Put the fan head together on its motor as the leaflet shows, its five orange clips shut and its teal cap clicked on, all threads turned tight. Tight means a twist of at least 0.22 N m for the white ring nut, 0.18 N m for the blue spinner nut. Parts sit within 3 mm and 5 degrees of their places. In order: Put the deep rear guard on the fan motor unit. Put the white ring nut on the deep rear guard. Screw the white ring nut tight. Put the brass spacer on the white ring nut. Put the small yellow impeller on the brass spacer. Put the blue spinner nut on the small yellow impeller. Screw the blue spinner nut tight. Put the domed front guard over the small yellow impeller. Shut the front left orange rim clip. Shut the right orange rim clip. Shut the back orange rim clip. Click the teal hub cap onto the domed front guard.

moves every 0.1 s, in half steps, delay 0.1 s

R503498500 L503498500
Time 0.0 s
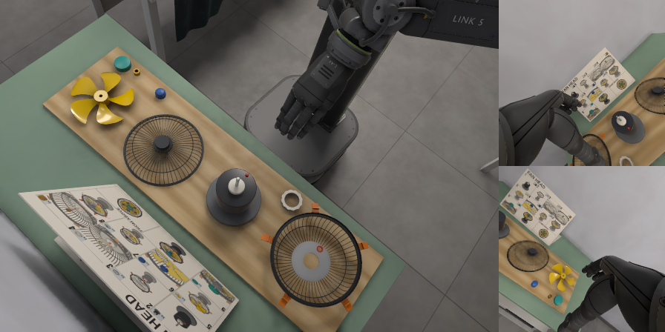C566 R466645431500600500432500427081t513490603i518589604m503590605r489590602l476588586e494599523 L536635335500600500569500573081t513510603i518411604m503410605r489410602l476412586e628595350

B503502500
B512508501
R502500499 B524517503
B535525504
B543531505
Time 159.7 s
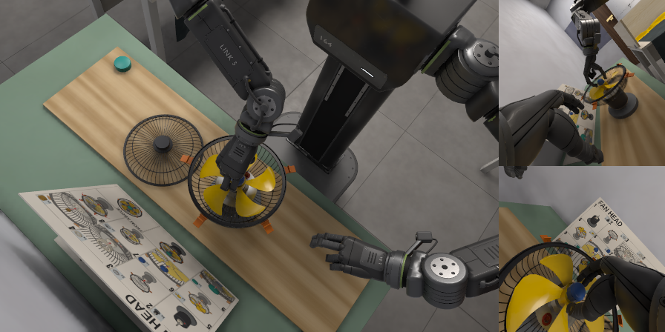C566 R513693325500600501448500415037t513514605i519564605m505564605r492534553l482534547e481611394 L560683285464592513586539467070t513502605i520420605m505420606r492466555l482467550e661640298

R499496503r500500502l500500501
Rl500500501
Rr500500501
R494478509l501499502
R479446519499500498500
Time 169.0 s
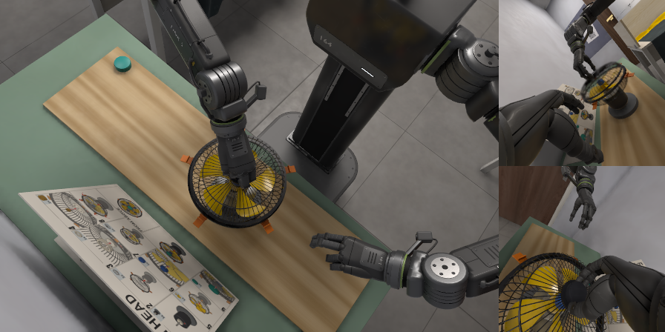C566 R514681324500600500537500407031t512517605i520560605m506560606r491536547l482535543e470620410 L560683284464592513586539467070t513502605i520420605m505420606r492466555l482467550e662640298

R498514504
R498514504
R499514503t503518496m500491497
R499512503
hold
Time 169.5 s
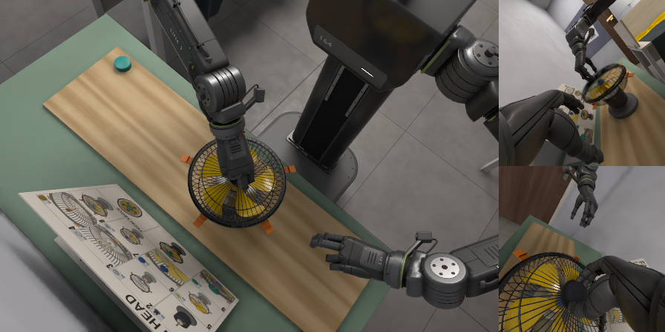C566 R514683324500600500537500407031t512517605i520560605m506560606r491536547l482535543e470622410 L560683285464592513586539467070t513502605i520420605m505420606r492466555l482467550e662640298

hold
hold
Rt501514497i499492498m499493498 L497504534505506511500
Rt500505499i500497499m500498499 L492508566511510524500
Rt500499500i500501500m500501500 L490514592515514533500
Rt500499500 L489514600518516536500
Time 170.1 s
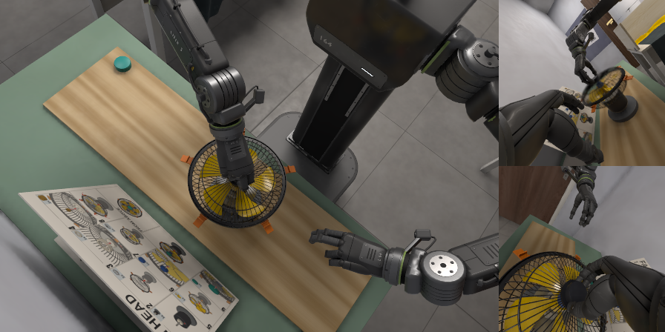C566 R514684324500600500537500407032t513516605i520560605m506560605r491536547l482535543e470622410 L559684288460590516583543465070t513502605i520420605m505420606r492466555l482467550e662640299

Rt500498500i500502500m500502500 L488514596517516535500
R499498503t500498500i500502500m500502500 L488512586516514530500
R499494503t500495500i500506500m500506500r500499501l500500501 L488512578515514529500
R492472506496498498500t500493500i500508500m500511500r500499504l501498502 L488514581516512527500
R485446510491494497500t500499500i500502500m500503500r500499503l500499504 L486516592518512529500e499598523
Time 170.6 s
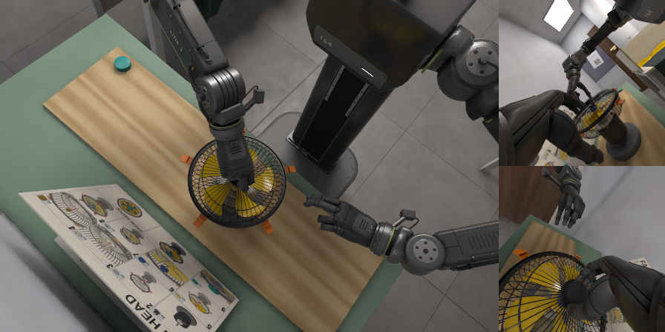C566 R514684324500600500537500407038t513513605i520564605m506564605r491536547l482535543e470622410 L556686306444577530568564463070t513502605i520420605m505420606r492466555l482467550e664647300

R471444515480490492500t500496500i500504500m500505500r500499506l500499503 L479518607513510523500e495598525
R460458520471484486500t500492500i500508500m499507500l500501504 L470520618e488596525
R449480525466480482500t500488500i500513500m499512500l501499503 L459520623e476592521
R442492525462478480500r500500502l501499503 L450520617e464588518
R439498525461478478500m500505500 L441516584e450574505
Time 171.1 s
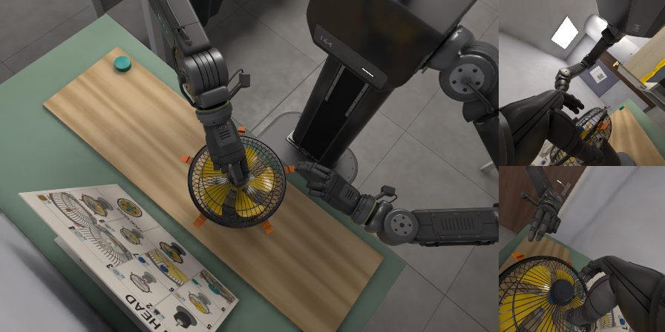C566 R509676326506599488543486411060t513503605i520576606m505576605r492534554l482534548e467625420 L551690326436567539556575465070t513502605i520420605m505420606r492466555l482467550e663664304

R438500523461480478500r500500501l500500501 L437510546
R438502523461480476500 L451492517
R437502524461478476500 L468470503
R438502526463478474500 L483458500
R439502525463478474500 L487456499t498498500
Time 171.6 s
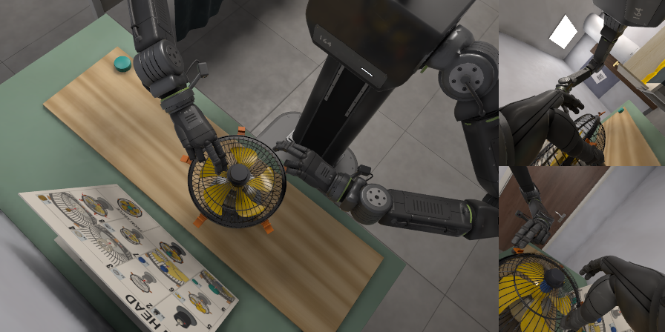C566 R497676329524591466551458425071t513498605i520581605m505581605r492534555l482533550e465642434 L540690336436566539556575465071t514503605i520420605m505420606r492466555l482467550e654674304

R441504524464478472500 L486464497
R444508521465478471500 L483472497
R446520520468480471500e520584486 L486482497
R451536517472482473500e524586479 L495490496
R464568515479486480500e531594474 L520502476501504502500
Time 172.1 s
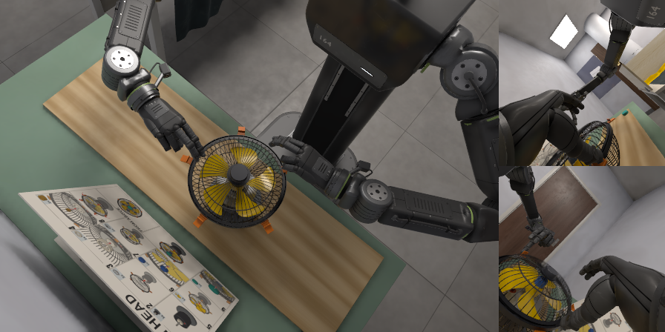C566 R486676333545575452551434445071t513498605i520581605m505581605r492534555l482533550e467658438 L537684336436566539556575465069t513502605i520420605m505420606r492466555l482467550e651671301

R482598510e537596472 L545514449501508502500t499500500
R513594498e539590476 L547526419500510500500
R541570486e535570481 L530534399500512500500
R545522484 L499538389500514500500
R531484488 L472536388500514500500e431530484
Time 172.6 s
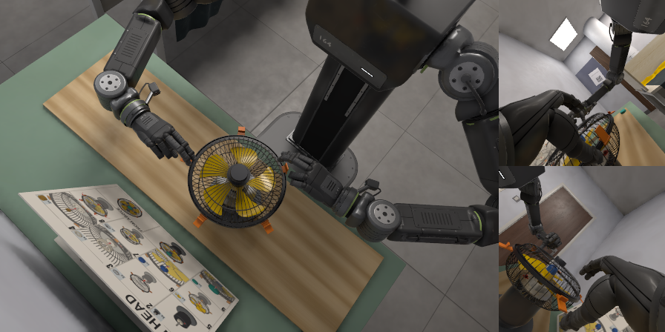C566 R484690334555566448548425455071t513498605i520581605m505581605r492534555l482533550e474675434 L543687326438566542555575463070t512502604i520420605m505420606r492466555l482467550e655672303

R518462495 L447530398500514500500e405532478
R515456497t500501500 L430522409500512500500e391526476
R517462496 L425512426
R519472496 L424500443
R515482497 L443482464
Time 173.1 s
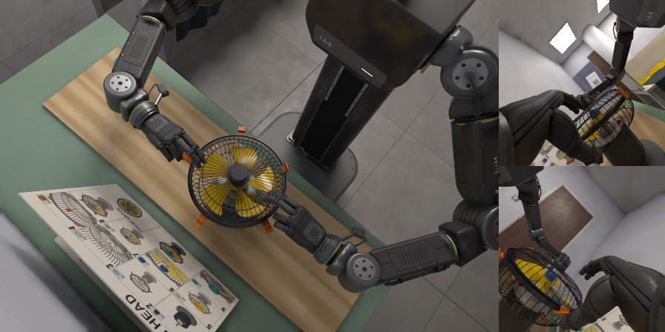C566 R489685332554566449548425454071t513497605i520581605m505581605r492534555l482533550e474675434 L532693305442565548550576458070t512502604i520420605m505420606r492466555l482467550e635678299

R511490502 L464462483
R504500534500504500500 L483454497
R500512570500508500500 L491454508
R516526594500512500500e519510606 L493462515
R540536601499512498500 L491472518
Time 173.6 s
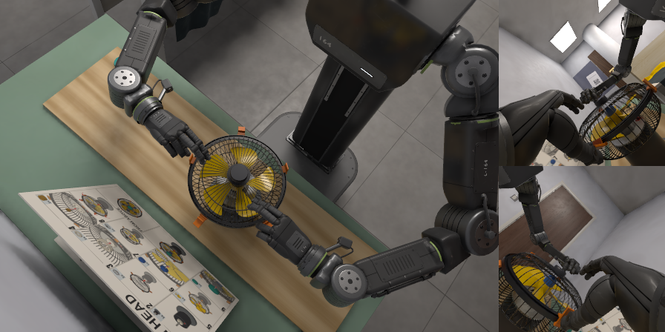C566 R490685335553566448547425453070t513498604i520581605m505581605r492534555l482533550e474674438 L526687301442566548551575458070t512502604i520420605m505420606r492466555l482467550e630677297

R570538588500512500500 L493482515
R591536573500512500500 L493492507
R607528553500512500500 L478504479498500497500
R614520536500510500500 L456518450495500493500e434488489
R609512517 L428530441492500491500
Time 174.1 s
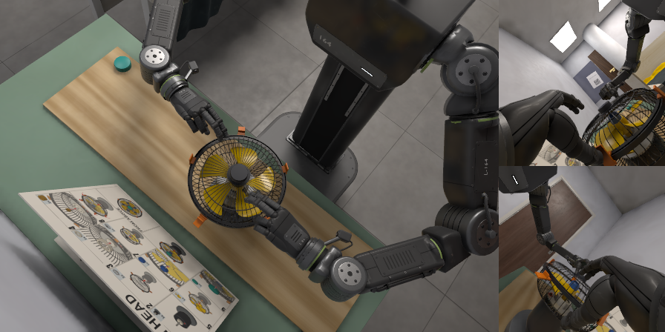C566 R502691351548566443543425450070t513498604i520581605m505581605r492534555l482533550e479675459 L524684303442566548551575458070t512503604i520420605m505420606r492466555l482467550e628676296

R597502504 L407538450490500490500
R569482498e495494496 L394540473489500488500
R540462499499500498500e488482494 L387540495489498488500
R517452496 L387532519489498488500
R507454493 L394524536489498491500
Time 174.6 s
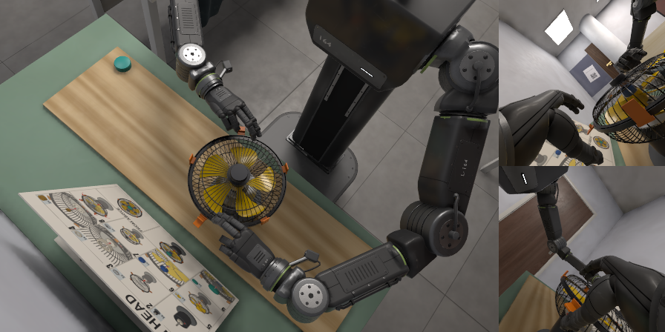C566 R519691353547566441541425448071t512497604i520581605m505581605r492534555l482533550e480674462 L507691294447572545556569454070t512503604i520420605m505420606r492466555l482467550e607673296

R504468492 L423514536
L455506523
hold
hold
hold
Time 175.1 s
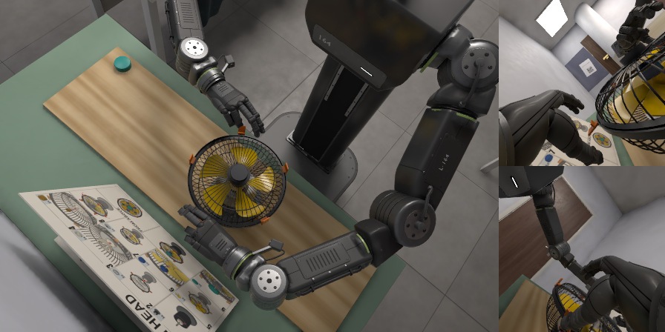C566 R519685352547566441541425448071t512497604i520581605m505581605r492534555l482533550e478672461 L493694299450576541559565451070t512503604i520420605m505420606r492466555l482467550e593672300

hold
R500498500
hold
R501496497 L494498509
R502492492 L474498525
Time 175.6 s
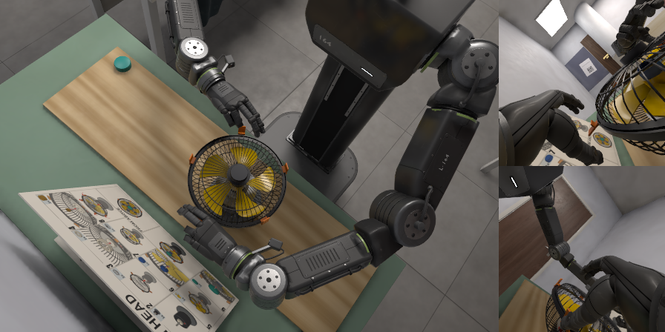C566 R519685351547566441541425448071t513498604i520581605m505581605r492534555l482533550e478672461 L493694299450576541559565451070t512503604i520420605m505420606r492466555l482467550e593672300

R502490489 L464488537
R502490492 L471468532e478484500
R494492512 L488452521
R478494549 L502446513500500500500
R456496577e522468575 L511454512
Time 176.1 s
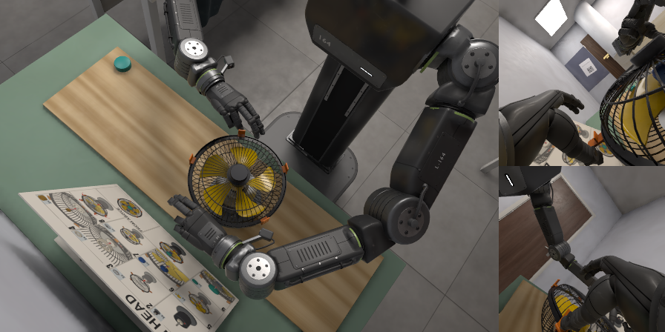C566 R519684350547566441541425448071t513498604i520581605m505581605r492534555l482533550e478672460 L487691304450577541559564451071t512503604i520420605m505420606r492466555l482467550e590670300

R430500585e530474579 L513464515t501498500
R407504573e534496559 L513476515t501499500
R390510559e534522535 L510486510
R379512547e532544512 L513482494500498500500
R374514543e528556495 L523458463499492498500
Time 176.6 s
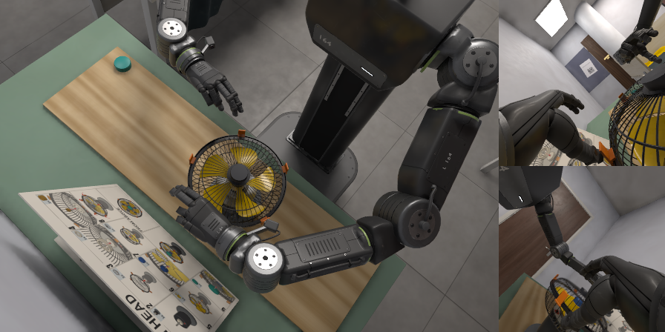C566 R505684363547566441541425449070t513498604i520581605m505581605r492534555l482533550e483669472 L489685306450577541559564451069t513502604i520420605m505420606r492466555l482467550e593668298

R391512536e520546486 L545444442498484497500
R428510525e510530486 L579448438497480495500
L608464445497480495500
L628480456497480495500
L634490461497480495500e643490482
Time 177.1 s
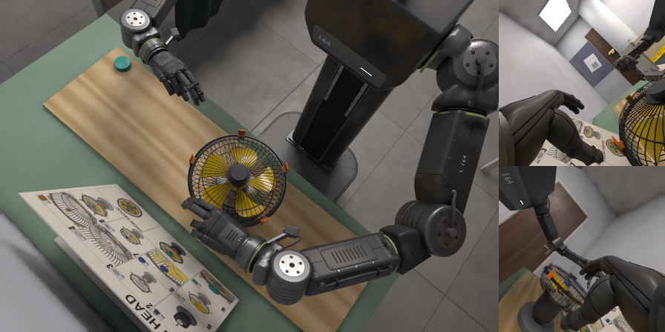C566 R486686369547565441541424449070t513498605i520581605m505581605r492534555l482533550e487676472 L498677297449578534565562456069t513502604i520420605m505420606r492466555l482467550e605664293

L637496466498480494500e644484491
L637498466498480494500e642480502
L637498466498482494500e639476511
L637498466498482494500e635470519
L637500469498482494500e630464527
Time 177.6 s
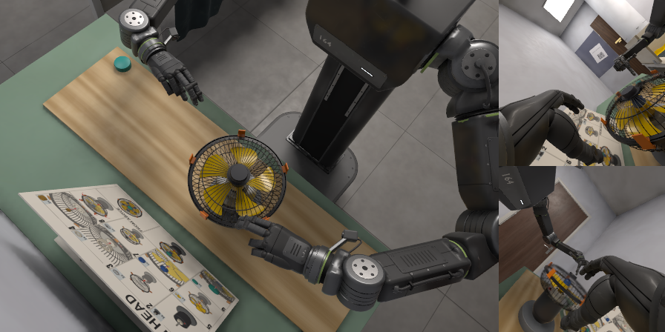C566 R486686369547566441541425448070t513498605i520581605m505581605r492534555l482533550e486676471 L524676289447581525573559464069t513502604i520420605m505420606r492466555l482467550e633661291

L617498473499484496500
L581498483
hold
hold
hold
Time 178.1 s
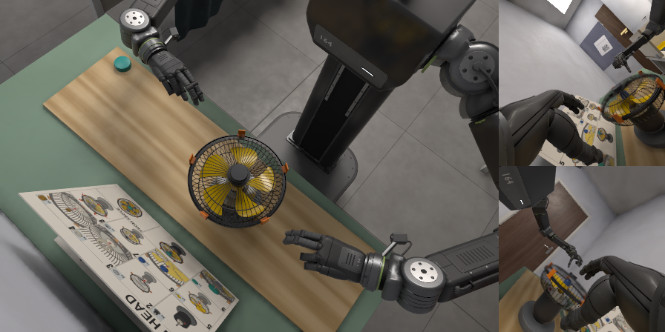C566 R486686369547566441541425448070t513498605i520581605m505581605r492534555l482533550e486676471 L545675284447582519577557471069t513502604i520420605m505420606r492466555l482467550e653656296

R501498502
hold
hold
R473516531511500509500t500502500i500498500m500498500 L501500502
R444536560521500517500t500505500i500496500m500495500
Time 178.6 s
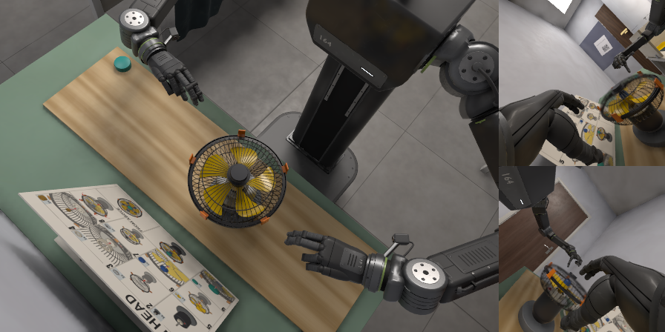C566 R486686369547566441541425448070t513498605i520581605m505581605r492534555l482533550e486676471 L545676284447582520577557471069t513502604i520420605m505420606r492466555l482467550e653656296

R420550584531500525500i500496500
R410556596534500528500t500504500i500496500m500496500e485436527
R407558598536500528500t500504500e483436521
R405558599536498528500t500502500e483440514
R405560599536498528500t500505500i500498500m500497500
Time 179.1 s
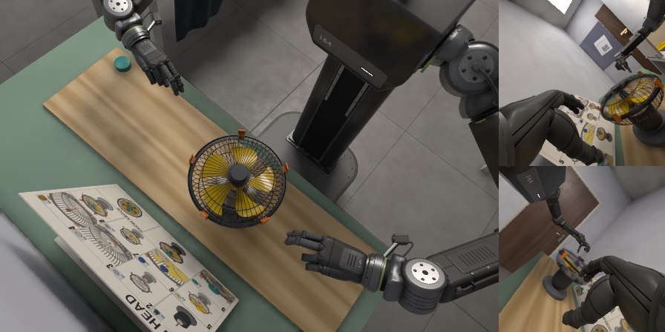C566 R472695384537581454550441437060t513503605i520576605m505575605r492534555l482533550e485667476 L545676284447582520577557471069t513502604i520420605m505420606r492466555l482467550e653656296

R407560598536498528500t500499500i500499500m500499500e481450501
R408560600538500530500t500499500e478452496
R407560601538500530500m500501500e477452491
R407560601538500530500e478464486
R407560601538500530500e484480484
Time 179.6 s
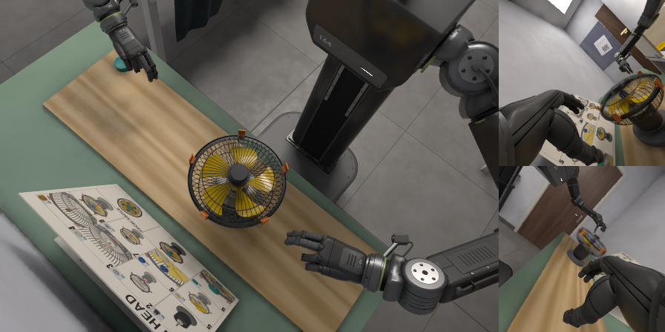C566 R453708402521594474559467426057t513504605i520574605m505574605r492534555l482533550e481657477 L545676284447582520577557471069t513502604i520420605m505420606r492466555l482467550e653656296

R407560601539500532500e484492480
R410556596538500530500e483498475
R435542571528498522500e485498479
Re490500485
R486508519
